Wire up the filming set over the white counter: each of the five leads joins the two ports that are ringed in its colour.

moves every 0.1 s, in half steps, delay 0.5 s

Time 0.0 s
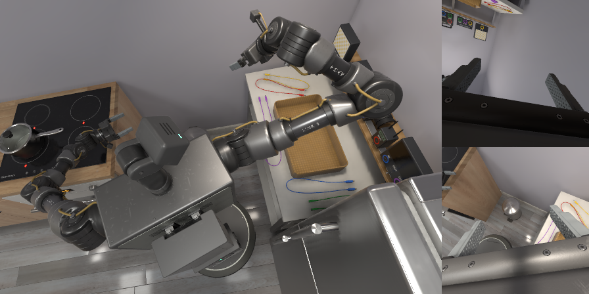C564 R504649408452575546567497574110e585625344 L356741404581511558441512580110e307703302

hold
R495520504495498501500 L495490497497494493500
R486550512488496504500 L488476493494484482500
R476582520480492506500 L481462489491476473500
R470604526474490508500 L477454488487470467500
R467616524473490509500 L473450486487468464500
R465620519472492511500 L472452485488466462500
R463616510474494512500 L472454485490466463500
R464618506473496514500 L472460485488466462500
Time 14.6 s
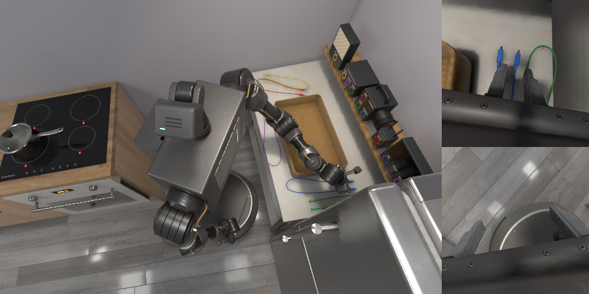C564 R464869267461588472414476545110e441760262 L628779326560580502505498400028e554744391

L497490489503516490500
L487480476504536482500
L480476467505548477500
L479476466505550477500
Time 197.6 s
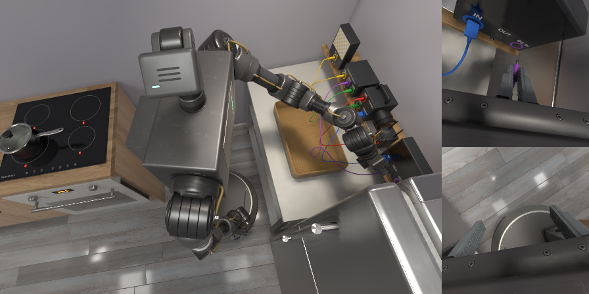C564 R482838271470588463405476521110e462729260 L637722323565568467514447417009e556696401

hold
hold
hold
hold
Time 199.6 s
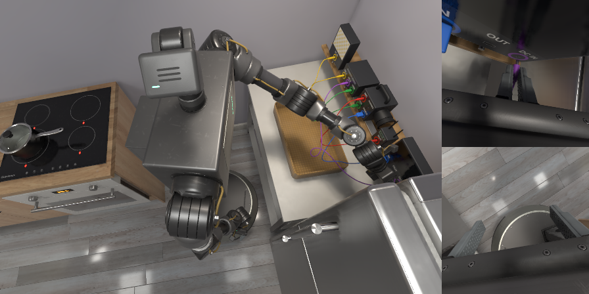C564 R482838271470588463405476521110e462729260 L651737316565568467514447417010e560690387

L521498504499498506500
L521500504499492497500
L521500504500490488500
L521500504498496487500
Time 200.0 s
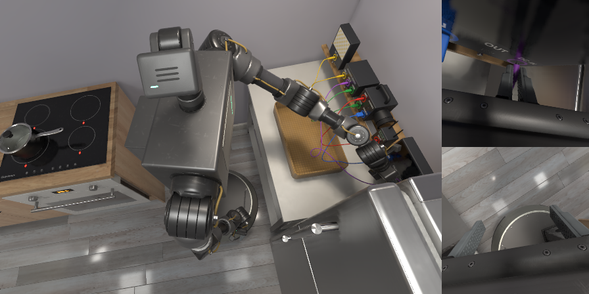C564 R482838271470588463405476521110e462729260 L653737316565569467514447416010e561687385

L518500504500504493500
L512498503e504496512
L503498502499498497500e503500511
L502498501e500504507
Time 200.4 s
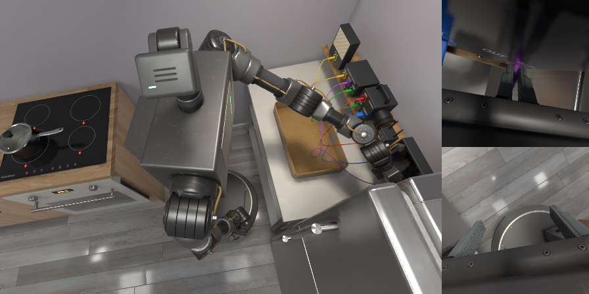C564 R482838271470588463405476521110e462729260 L654737317562571467516448416010e562684382

hold
hold
hold
hold
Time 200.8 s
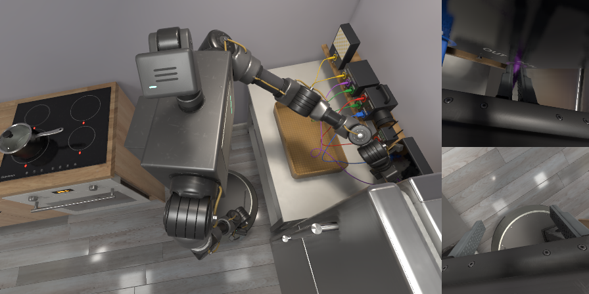C564 R482838271470588463405476521110e462729260 L654738317564569466513447416010e562686384

L499498502
L497498501
L496498500
hold
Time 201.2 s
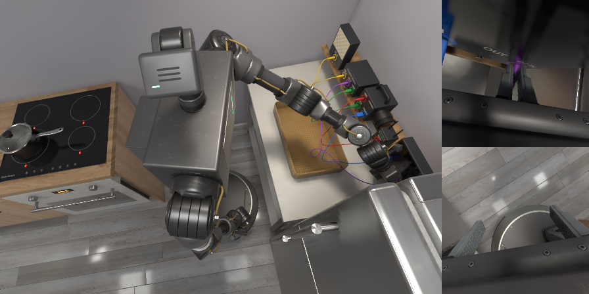C564 R482838271470588463405476521110e462729260 L654738317565568467514447416010e562686385

L496498500500500500500
hold
hold
L497498501500500500513
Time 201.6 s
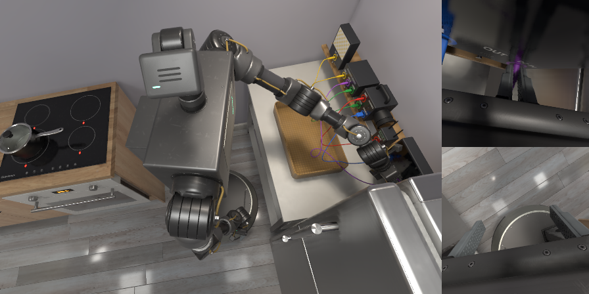C564 R483838271469588463405476521110e462729260 L654738316565568467514447417010e562687386

L499498502
hold
L496496502
L482488506
L465474511
L443464512
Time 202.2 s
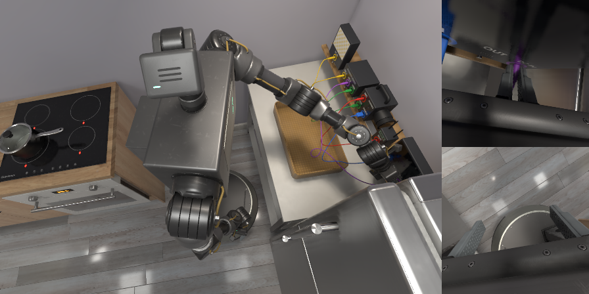C564 R483838271469588463405476521110e462729260 L654738316565568467514447417010e562687386

L429464513
L425470508
L433476506e479528531
L458486500
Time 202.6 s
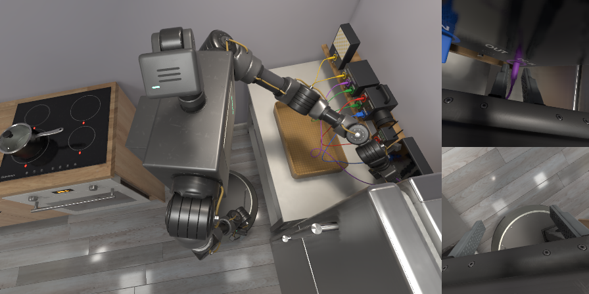C564 R483838271469588463405476521110e462729260 L651735317565568467514447417023e561689390

hold
L498500499
hold
hold
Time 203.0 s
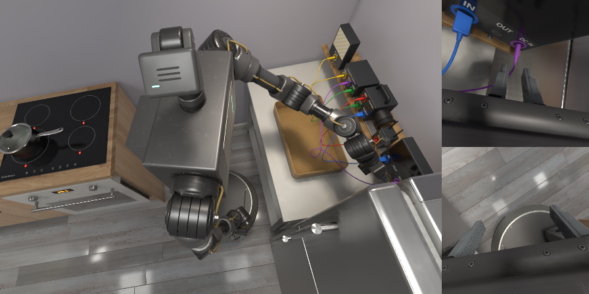C564 R482838271470588463405476521110e462729260 L638729319566568467514447417023e557695397

L474498496500498500500
L448494494497496501540
L420492489496494500540
L410488487494492499540
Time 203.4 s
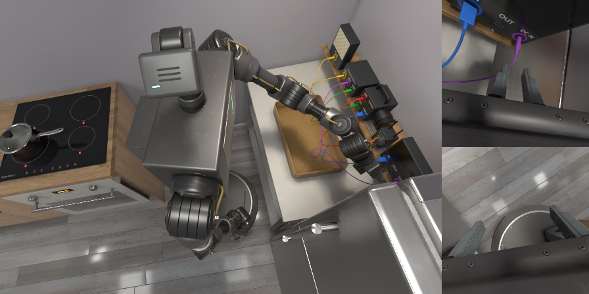C564 R482838271469588463405476521110e462729260 L635728320565568467514447417023e555697399

L400484484494490499540e470530515
L404482484494490499540
L418484485494490499540
L437488488494492499539
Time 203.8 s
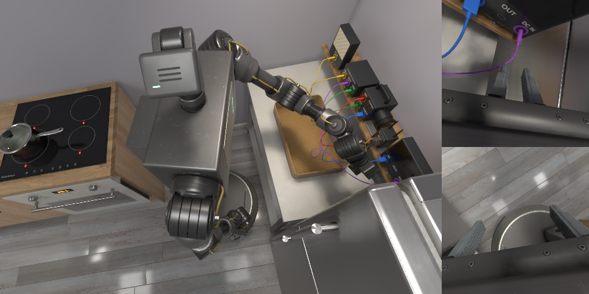C564 R483838271469588463405476521110e462729260 L629727319566568468515446417023e553699400

L465492493
hold
hold
hold
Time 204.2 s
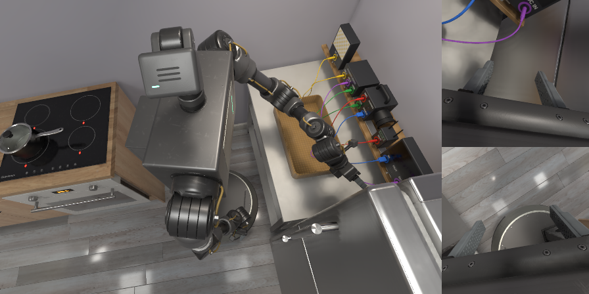C564 R482838271469588463405476521110e462729260 L610724316569566469520442421078e547705403

hold
hold
hold
hold
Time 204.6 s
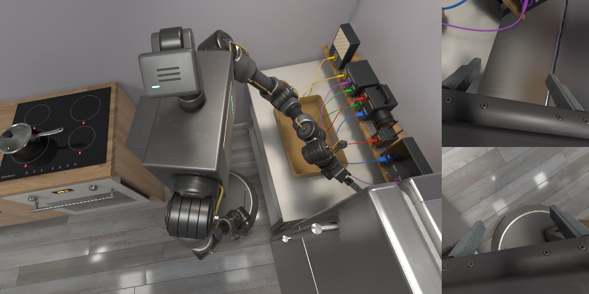C564 R482838271469588463405476521110e462729260 L604723314570565469522440423110e547705404

hold
hold
hold
hold
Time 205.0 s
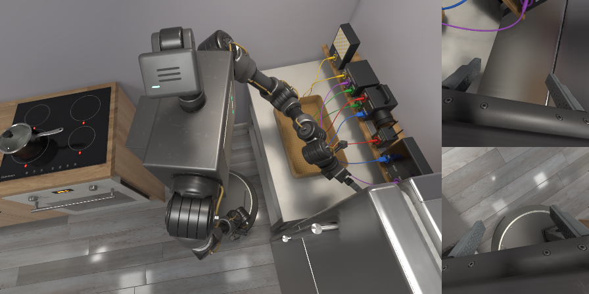C564 R482838271469588463405476521110e462729260 L604723314570565469522440423110e547706404

hold
hold
hold
hold
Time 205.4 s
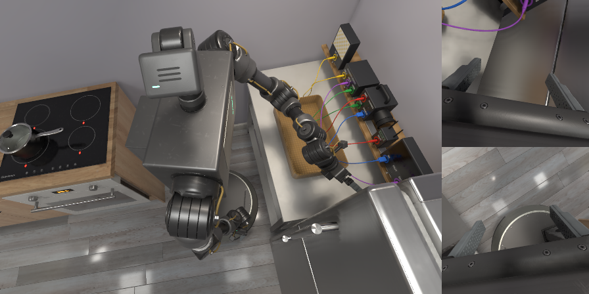C564 R482838271469588463405476521110e462729260 L604723314570565469522440423110e547706404

done
